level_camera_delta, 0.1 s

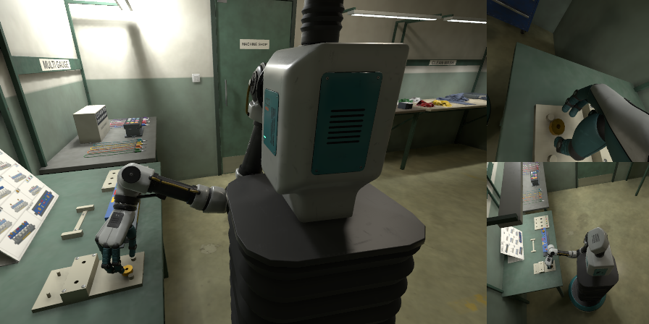R -322 498 516, 0 100 0, -22 0 -98, 42, tips 14 19 124, 24 75 125, 6 75 125, -10 40 66, -21 39 59. Base. Camera 555, 0 38 93, 100 0 0

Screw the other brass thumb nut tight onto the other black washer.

R499515499500500500499t500500500i500500500m500500500r500500500l500500500 B500500500
